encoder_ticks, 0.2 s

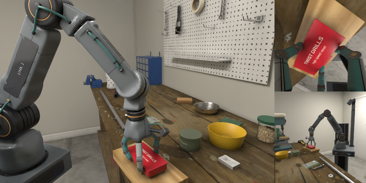R joints 74 25 116 -5 41 125, 199 -423 61, 7 -5 -100, -83 56 -9, 82, tips 0 -58 146, 35 26 146, -36 26 146. Torso joints 528. Camera -264 -652 421, 86 44 -25, 45 -89 -4
2885,2337,3362,1991,2516,3475,82,0,-58,146,35,26,146,-36,26,146,528

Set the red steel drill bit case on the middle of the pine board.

2885,2341,3366,1995,2507,3475,80,0,-59,146,36,26,146,-37,27,146,528
